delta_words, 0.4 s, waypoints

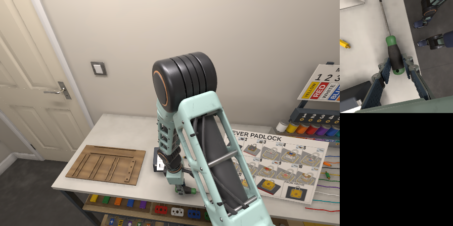R 58 740 340, 22 97 -3, -12 0 -99, 33. Base. Camera 773, 0 63 77, 100 0 0

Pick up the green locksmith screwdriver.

R left 1 up 71 away 3 tipleft 1 close 32 B500500500
